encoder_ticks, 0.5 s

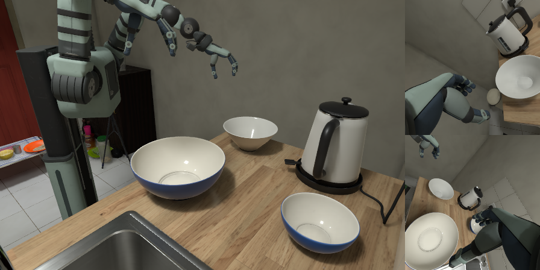R joints 170 -10 -83 101 -82 -41 -1, 327 -399 371, 0 0 -100, 100 0 0, 81, tips 13 -10 103, 18 89 104, 3 90 105, -11 90 102. L joints 147 -6 55 87 48 -11 -1, 551 -61 244, 18 -2 -98, -97 14 -18, 54, tips 13 -6 105, 18 -72 106, 3 -73 105, -10 -73 102. Torso joints 731. Camera 398 -987 443, 7 90 -43, 100 -8 0
3980,1932,1104,3201,1112,1577,2033,81,13,-10,103,18,89,104,3,90,105,-11,90,102,3719,1985,2668,3039,2595,1926,2036,54,13,-6,105,18,-72,106,3,-73,105,-10,-73,102,731

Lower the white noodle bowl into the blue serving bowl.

3980,1932,1104,3201,1113,1577,2033,81,13,-10,103,18,89,104,3,90,105,-11,90,102,3689,1970,2649,3250,2495,2307,2077,39,13,-15,104,18,-65,106,3,-68,105,-10,-64,102,731
